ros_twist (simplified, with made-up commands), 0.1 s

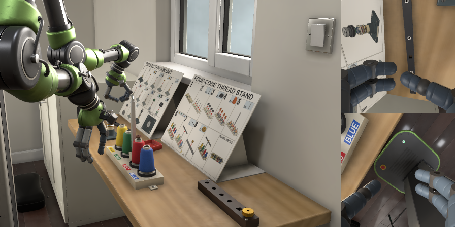R 169 -88 118, 0 0 -100, -71 -70 0, 48, tips 0 -33 145, 12 32 146, -12 32 146. L 378 511 113, 16 15 -98, -99 -2 -16, 5, tips 0 12 128, 12 -10 130, -12 -10 130. Base. Camera 28 -1095 513, 33 90 -27, 94 -34 1

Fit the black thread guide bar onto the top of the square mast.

right_twist: {linear: {x: 0.000, y: 0.000, z: 0.000}, angular: {x: 0.00, y: 0.00, z: 0.00}}
right_gripper: {position: 0.048}
right_thumb: {thumb_x: 0.000, thumb_y: 0.000, thumb_z: 0.000}
right_index: {index_x: 0.000, index_y: 0.000, index_z: 0.000}
right_middle: {middle_x: 0.000, middle_y: 0.000, middle_z: 0.000}
left_twist: {linear: {x: -0.033, y: 0.067, z: -0.115}, angular: {x: -0.25, y: 0.23, z: 0.40}}
left_gripper: {position: 0.031}
left_thumb: {thumb_x: 0.000, thumb_y: 0.018, thumb_z: 0.008}
left_index: {index_x: 0.000, index_y: -0.033, index_z: 0.008}
left_middle: {middle_x: 0.000, middle_y: -0.032, middle_z: 0.008}
cmd_vel: {linear: {x: 0.000, y: 0.000}, angular: {z: 0.00}}
